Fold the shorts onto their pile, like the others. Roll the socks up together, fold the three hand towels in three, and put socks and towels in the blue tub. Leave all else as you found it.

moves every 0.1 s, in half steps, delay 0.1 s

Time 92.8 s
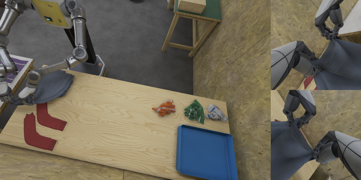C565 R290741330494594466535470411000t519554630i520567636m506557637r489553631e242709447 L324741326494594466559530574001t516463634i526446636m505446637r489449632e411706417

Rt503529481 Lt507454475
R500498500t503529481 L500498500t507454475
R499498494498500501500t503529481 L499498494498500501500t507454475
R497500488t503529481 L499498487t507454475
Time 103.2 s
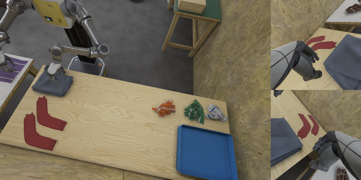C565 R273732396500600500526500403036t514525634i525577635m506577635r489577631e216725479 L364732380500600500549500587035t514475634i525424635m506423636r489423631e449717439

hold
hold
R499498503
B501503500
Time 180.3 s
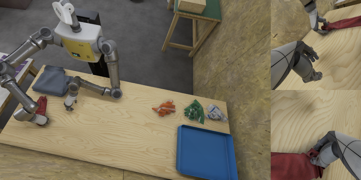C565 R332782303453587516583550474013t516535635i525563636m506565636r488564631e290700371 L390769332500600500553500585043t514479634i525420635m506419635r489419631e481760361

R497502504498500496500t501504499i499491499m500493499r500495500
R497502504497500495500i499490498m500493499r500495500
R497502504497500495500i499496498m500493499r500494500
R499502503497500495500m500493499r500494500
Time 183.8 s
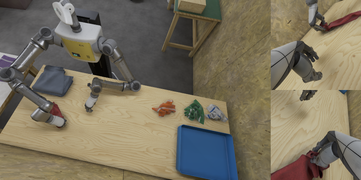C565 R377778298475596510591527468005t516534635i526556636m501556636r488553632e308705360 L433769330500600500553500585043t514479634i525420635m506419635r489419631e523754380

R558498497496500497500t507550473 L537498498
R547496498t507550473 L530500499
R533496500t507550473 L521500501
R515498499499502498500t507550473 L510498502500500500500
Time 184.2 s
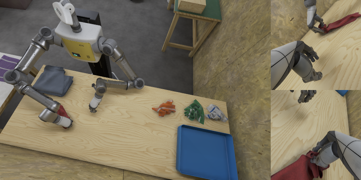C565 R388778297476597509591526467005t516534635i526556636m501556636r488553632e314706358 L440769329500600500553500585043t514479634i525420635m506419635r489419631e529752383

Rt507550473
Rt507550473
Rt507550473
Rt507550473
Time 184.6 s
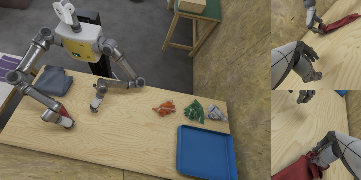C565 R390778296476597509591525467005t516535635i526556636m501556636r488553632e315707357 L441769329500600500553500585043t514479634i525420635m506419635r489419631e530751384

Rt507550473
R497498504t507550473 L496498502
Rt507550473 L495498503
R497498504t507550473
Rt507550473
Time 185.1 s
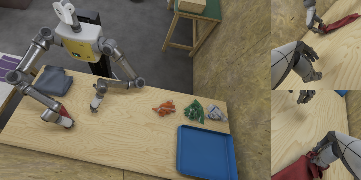C565 R390778296476597509591525467005t516535635i526556636m501556636r488553632e315707357 L441769329500600500553500585043t514479634i525420635m506419635r489419631e530751384

Rt507550473
Rt507550473
Rt507550473
Rt507550473
Rt507550473
Rt507550473
Rt507550473
R499498503500500500500t507550473i491471485
Rt505540482i494481491m504491494r500507502
R499500503499500498500t498505499i500513502m504513501r499530504
R497502504498500496500t494468500i500543501m502540501r498548501
R496502502497500495500t493457499i499546500m502548499r501544498
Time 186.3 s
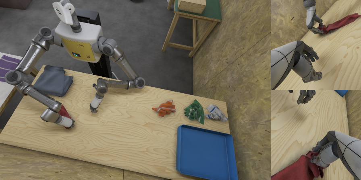C565 R390778297477597509591525467011t516536635i527563638m505565637r487571635e314707358 L441769329500600500553500585043t514479634i525420635m506419635r489419631e530751384

R496502502497500495500t493455496i497540496m502540497r502527496
R497502504497500495500t497480496i497518496m502518497r502512497
R497502504497500495500t499496499i498506498m501504499
R497502504497500495500i500501500m500499500
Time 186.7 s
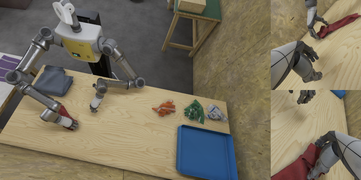C565 R390779297480598507592521467101t509492633i525608635m507610635r489607632e313708359 L441769329500600500553500585043t514479634i525420635m506419635r489419631e530751384

hold
R499500503500500496500
R499500503t500501500
hold
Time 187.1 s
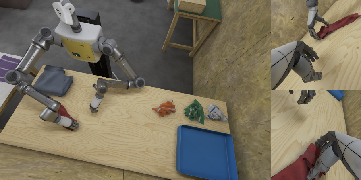C565 R389779297483598506592518466100t509493634i525609635m507609635r489609632e311709359 L441769329500600500553500585043t514479634i525420635m506419635r489419631e530751384

hold
hold
hold
R497482504496504495500
R497464504493510490500
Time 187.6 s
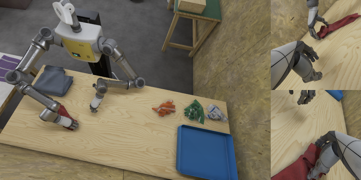C565 R389780297484598507593518466099t509494634i525609635m507609635r489609632e311710360 L441769329500600500553500585043t514479634i525420635m506419635r489419631e530751384

R493446508493516486500e463486515
R491440509491522482500e455486521
R489448510491526482500
R490464511494528487500
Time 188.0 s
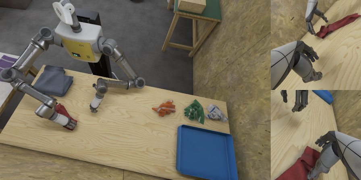C565 R389768297495600501588505453099t509494634i525609635m507609635r489609632e301707365 L441769329500600500553500585043t514479634i525420635m506419635r489419631e530752384

R490478511497530493500
R491486513498532496500
R488490517500534500500
R486490518500534500500
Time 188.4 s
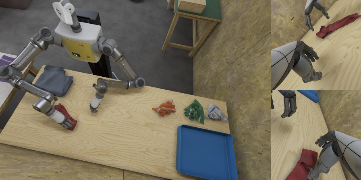C565 R387764299500600500578500437099t509494634i525609635m507609635r489609632e296709368 L441769329500600500553500585043t514479634i525420635m506419635r489419631e530752384

R483490521500532500500
R480490523500532500500
R479490525500532500500
R479490525500534500500
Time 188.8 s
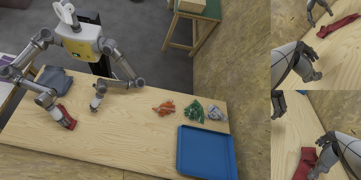C565 R384762303500600500560500420099t509494634i525609635m507609635r489609632e293713371 L441769329500600500553500585043t514479634i525420635m506419635r489419631e530752384

R478492528500534500500
R478492528501532502500
R478494528501532502500
R478494528500532500500e494506507
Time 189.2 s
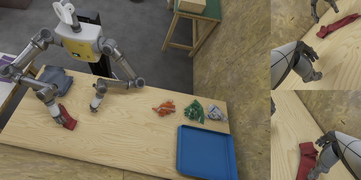C565 R379761308500600499538499407099t509494634i525609635m507609635r489609632e290716375 L441769329500600500553500585043t514479634i525420635m506419635r489419631e530752384

R479494525500532500500 Le503494496
R479494525501534502500
R481496525501534502500
R484498523500532500500
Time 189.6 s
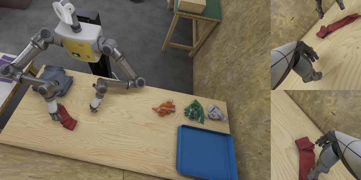C565 R374760313500600499514499401099t509494634i525609635m507609635r489609632e289718376 L441769329500600500553500585043t514479634i525420635m506419635r489419631e530751383

R485498520500532500500
R483500521501532502500
R483500521501532502500
R485502520501534502500
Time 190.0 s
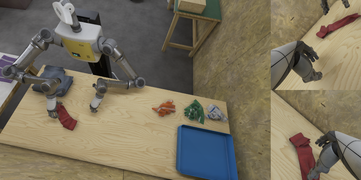C565 R371760318500600499489499401099t509494634i525609635m507609635r489609632e291721377 L441769329500600500553500585043t514479634i525420635m506419635r489419631e530751383

R485502520500534500500e514512493
R484502518500532500500e512506492
R484502518503532501500e510496489
R487502519503532501500e510484484
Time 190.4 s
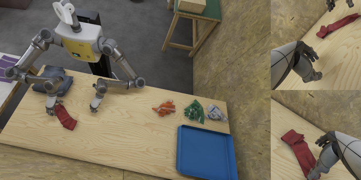C565 R367760322500600499465499406099t509494634i525609635m507609635r489609632e293724376 L441769329500600500553500585043t514479634i525420635m506419635r489419631e530751383

R487502519501534502500e508476483
R486504518500534500500e508478485
R485504516500532500500e508478485
R486506518501532502500e508474483
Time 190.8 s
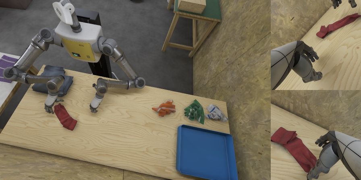C565 R364761325500600499443499418099t509494634i525609635m507609635r489609632e294720373 L441769329500600500553500585043t514479634i525420635m506419635r489419631e530751383

R488506517501534502500e508458479
R490506516502532499500e508450479
R491504513502526499500e503454483
R492504511500518500500e506470489
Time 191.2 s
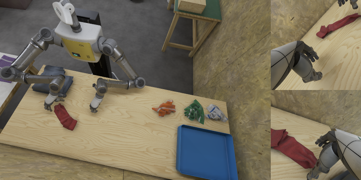C565 R362763328500600499425500434099t509494634i525609635m507609635r489609632e296712369 L441769329500600500553500585043t514479634i525420635m506419635r489419631e530751383

R494502507500510500500e504484494
hold
hold
hold
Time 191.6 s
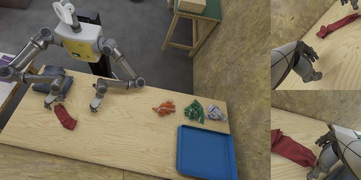C565 R361764330500600499419500441099t509494634i525609635m507609635r489609632e296708368 L441769329500600500553500585043t514479634i525420635m506419635r489419631e530751383

R503496496500492500500t500501500i500498500m500498500r500499500e501488497
R507496492500484500500t501505500i500495500m500494500r500495500e500476496
R514494487500476500500t501508500i500492500m500491500r500492500e500476496
R517494485500468500500t502510500i500490500m500490500r500490500e501482497
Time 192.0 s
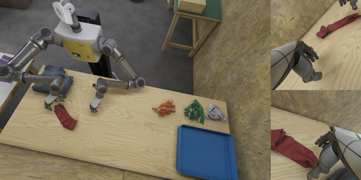C565 R362763328500600500424500435092t510497634i525605636m507605635r489606631e296705367 L441769329500600500553500585043t514479634i525420635m506419635r489419631e530751383

R519496484500464500500t502510500i500490500m500489500r500490500e494482501
R518496483500464500500t502510500i500489500m500489500r500489500
R520494482500466500500t502510500i500489500m500489500r500489500
R520496482499466498500t502510500i500489500m500489500r500489500
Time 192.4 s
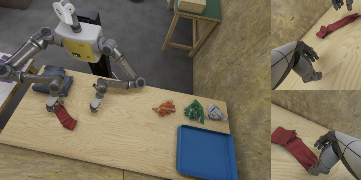C565 R366763324499600500443500418066t512509634i525592636m507591635r489593631e296701367 L441769329500600500553500585043t514479634i525420635m506419635r489419631e530751383

R520496482499464498500t502510500i500489500m500489500r500489500
R518496483499464498500t501509500i500495500m500495500r500495500
R518496483499466498500t500502500i500495500m500496500r500495500
R518498483499466498500t500502500i500498500e495486503
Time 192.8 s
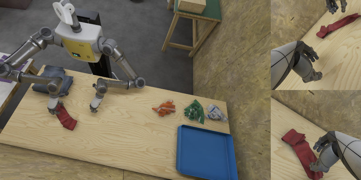C565 R371762320500600500466500406043t514521634i525581636m507580635r489582632e294699368 L441769329500600500553500585043t514479634i525420635m506419635r489419631e530751383

R517498481499464498500t500503500i500496500e495484503
R517498481499464498500t501514497i499491498m500495499e492494506
R519496480499466498500t500501500i500500499m500499500e494498505
R520498482499466498500i500503500m500501500e500492500
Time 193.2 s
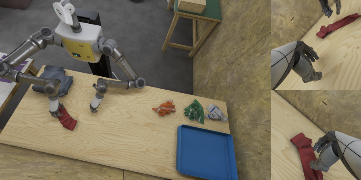C565 R375762315500600501492500400031t515528633i524574635m507577635r489579632e293697368 L441769329500600500553500585043t514479634i525420635m506419635r489419631e530751383

R520498482500464500500e496494502
R520498482500464500500e498494501
R519500480503466501500e505490496
R521500479504466503500e513484490
